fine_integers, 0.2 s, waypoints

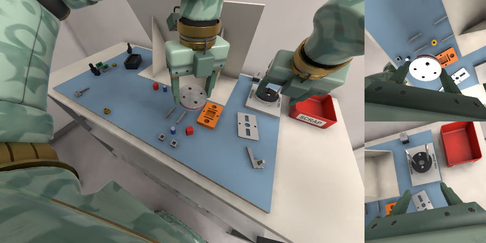R 576 -53 110, 44 0 -90, 1 -100 0, 74. L 445 137 123, 0 0 -100, 74 -67 0, 74. Base. Head 30 52. Camera 221 38 327, 53 31 -79, 50 -86 0
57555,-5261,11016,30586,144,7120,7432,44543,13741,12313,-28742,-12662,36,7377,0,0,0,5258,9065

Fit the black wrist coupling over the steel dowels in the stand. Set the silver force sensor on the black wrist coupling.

57461,-5258,11115,30666,156,7000,7505,44505,13748,12458,-28790,-12573,73,6376,1592,103,-1,5259,9065
